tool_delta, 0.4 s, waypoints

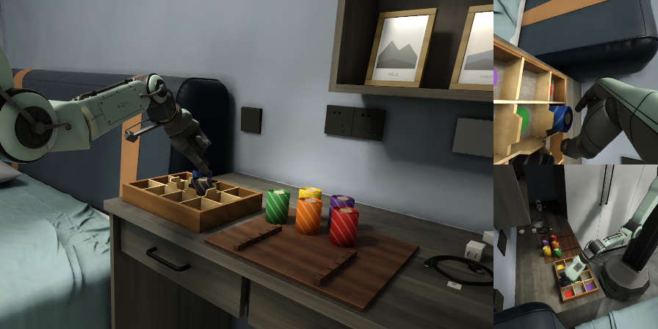R -104 214 961, 63 78 7, -10 -1 99, 42, tips 19 14 149, 19 98 150, 8 52 87, -14 49 77. Camera 311, 1 21 98, 100 -6 0

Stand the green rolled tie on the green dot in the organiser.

R430434516500495500502t500500500i500500500m500500502r500500502
